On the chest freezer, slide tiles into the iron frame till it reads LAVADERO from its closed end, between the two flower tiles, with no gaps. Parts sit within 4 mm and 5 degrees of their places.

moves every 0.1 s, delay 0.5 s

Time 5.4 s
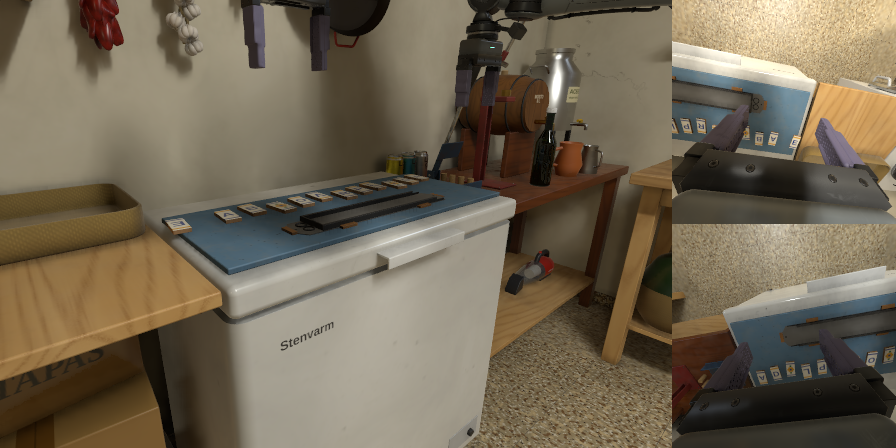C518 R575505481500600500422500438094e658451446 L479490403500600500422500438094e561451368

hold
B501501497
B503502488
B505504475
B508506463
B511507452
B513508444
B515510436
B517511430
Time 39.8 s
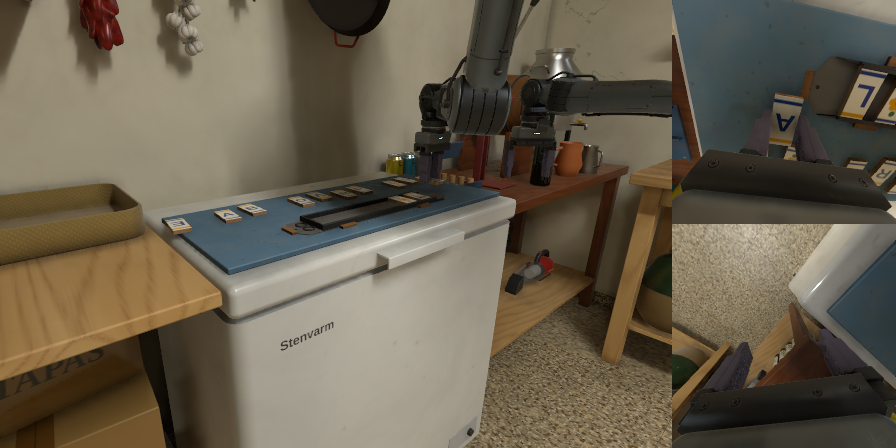C518 R628553520500600500400500503094e670499439 L561556516500600501421500439034e557504427

hold
hold
L500502499
L500505499
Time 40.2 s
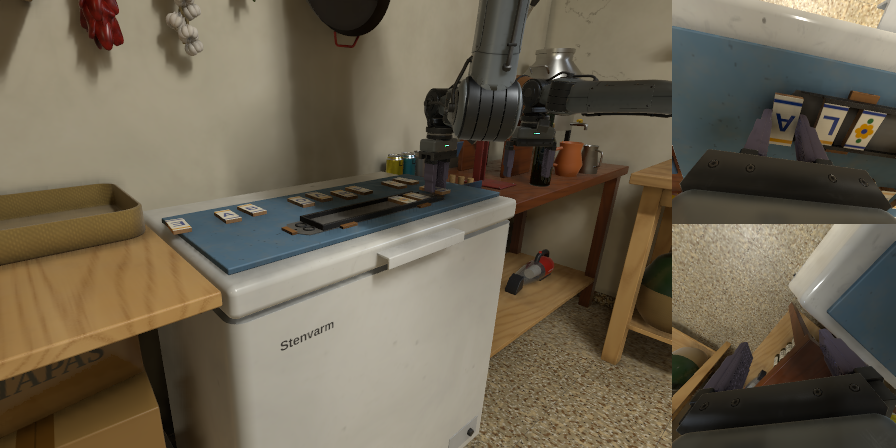C518 R629553519500600500400500503094e670499439 L562560503500600500422500438034e556505415

L500506499
L499506499500500500511
L496504496
L492501493
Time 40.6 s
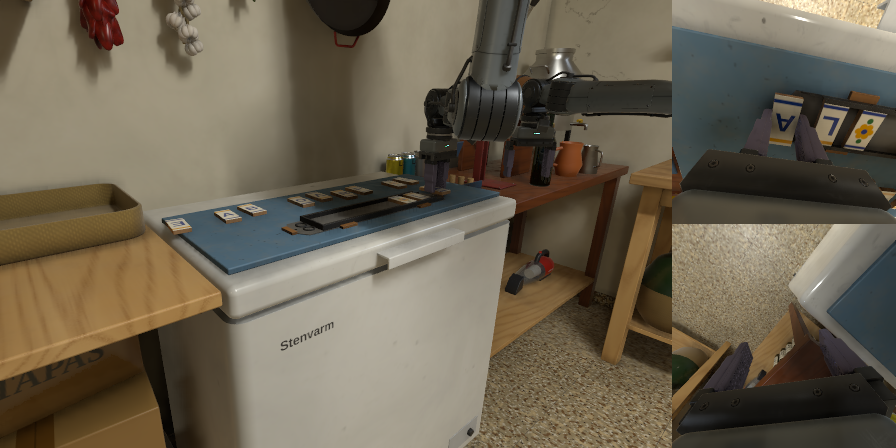C518 R628553520500600500400500503094e670499439 L562560504500600500422500438034e556505415

L487500489
L483500487
L481500485
L481501484
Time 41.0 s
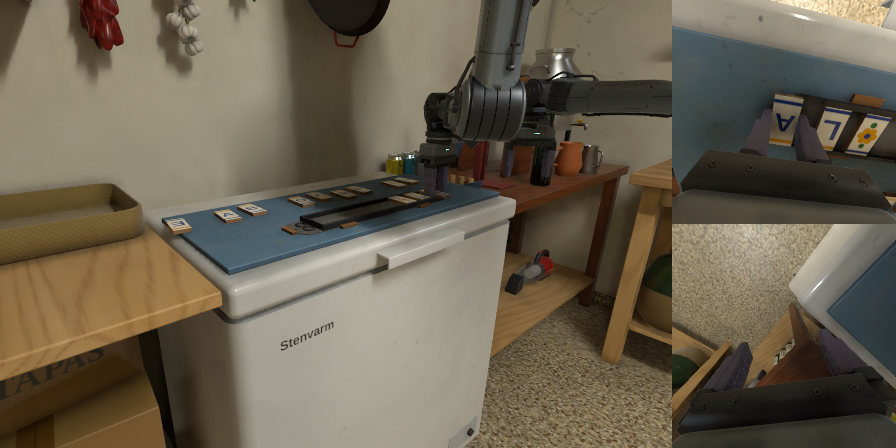C518 R629553520500600500400500503094e670499439 L561562503500600500422500438034e557505415

L483501486
L486500489
L492500494
L497500498
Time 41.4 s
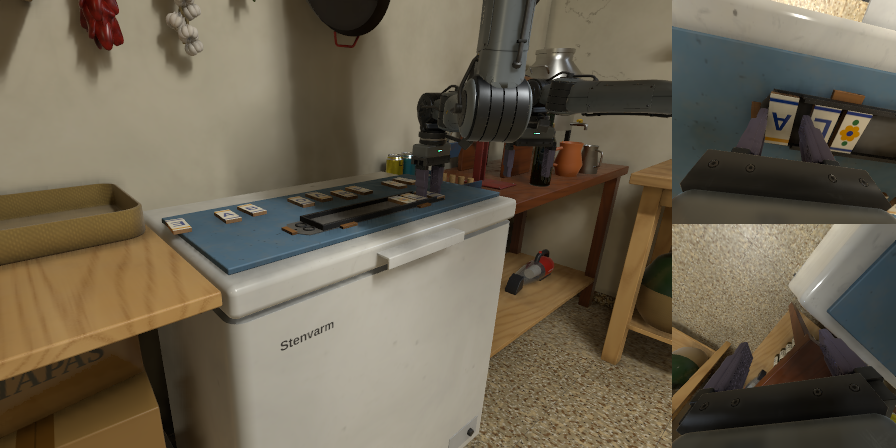C518 R629553520500600500400500503094e670499439 L555562498500600500421500438045e557505410

hold
hold
L500491500
L499482500500498500500
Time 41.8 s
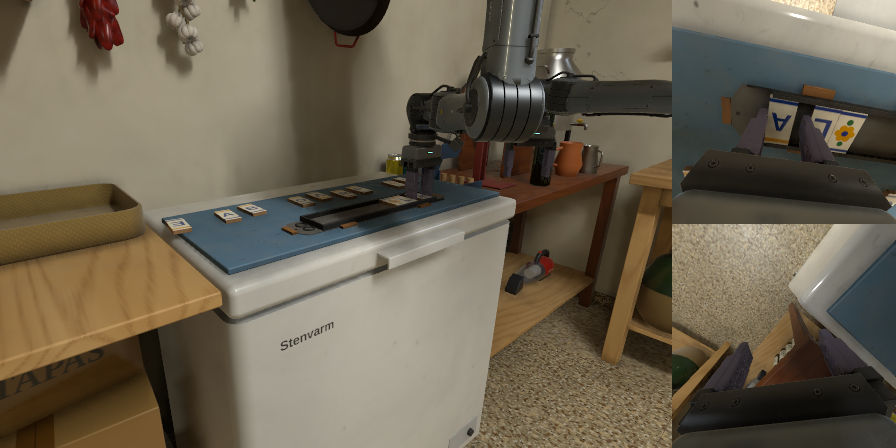C518 R628553520500600500400500503094e670499439 L548562493500600500422500438045e558504405

L492485501500488500500
L485494502500477500500
L477498502500466500500
L471499502500458500500
L469500502500456500500
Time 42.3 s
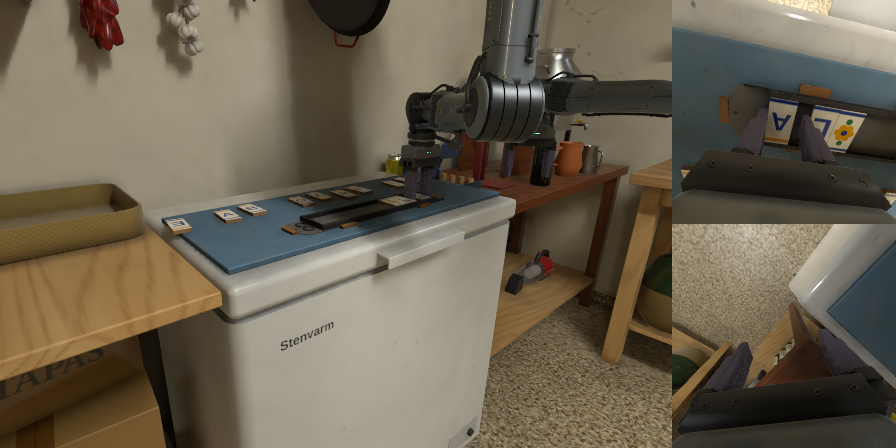C518 R629553520500600500400500503094e670499439 L548561492500600500422500438045e557504404

L469500503500456500500
L469500503500456500500
L469500503500456500500
L469500502500455500500
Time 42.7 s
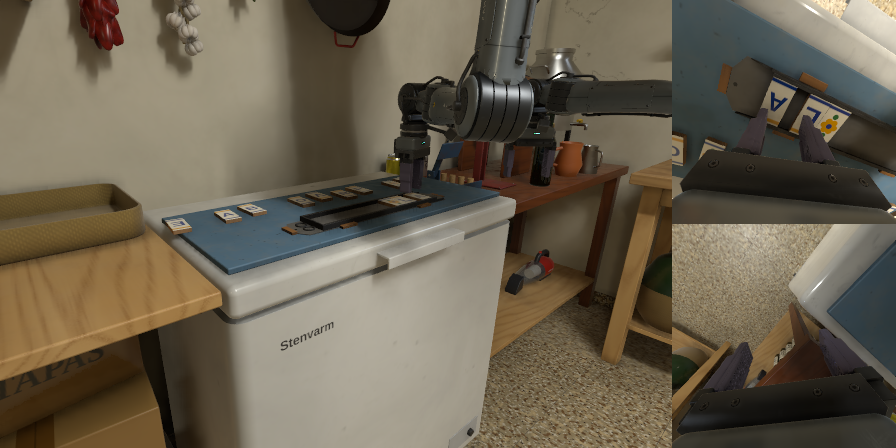C518 R629553520500600500400500503094e670499439 L542556493500600500446500416045e554504406

L469500502500455501500
L469500503500456501500
L469500503500456500500
L469500503500456500500
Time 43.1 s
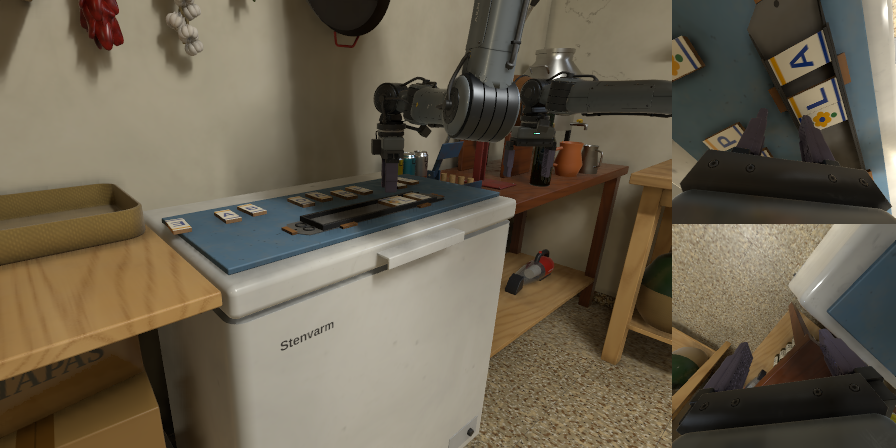C518 R628553520500600500400500503094e670499439 L528556494500600500512500401045e551504412

L469500502499456500500
L469499502499456500500e491496518
L468499503500456501500e495496517
L469501502500455501500e495495519
